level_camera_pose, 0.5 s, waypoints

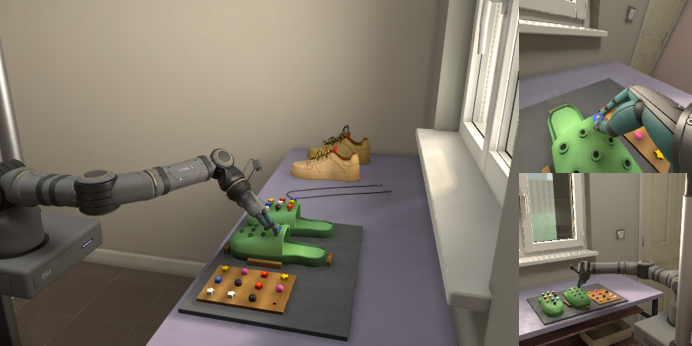R 32 507 1031, 58 81 12, 20 0 -98, 4, tips 13 28 105, 13 52 105, 5 38 53. Base. Camera 617, 0 33 94, 100 1 0
R508627508558581512520500402004t500500500i500500500m500500500 B500500500

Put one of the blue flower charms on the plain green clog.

R508627508558581512520500402000t500504499i501496499m500499503
